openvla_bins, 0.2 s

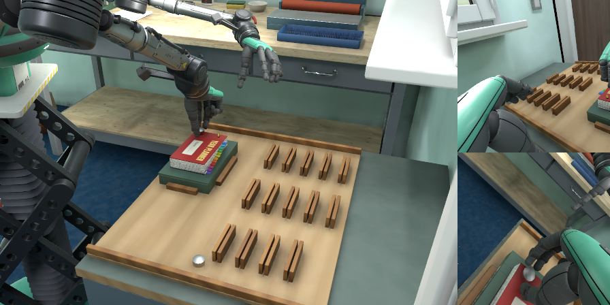R -70 -61 1058, 1 84 54, 23 -53 82, 25, tips 15 27 124, 24 66 125, 6 67 126, -10 40 66, -21 39 59. L 67 -192 1175, -10 99 -12, -58 4 81, 96, tips 15 12 123, 21 -106 124, 4 -106 125, -13 -107 122, -28 -104 102. Base. Camera 580, 0 -86 -52

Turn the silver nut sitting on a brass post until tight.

128 128 128 128 116 121 66 128 128 128 128 128 128 128 128 128 128 128 128 128 128 129 128 128 128 128 128 128 255 128 128 128 128 128 128 128 128 128 128 128 128 128 128 128 128 128 128
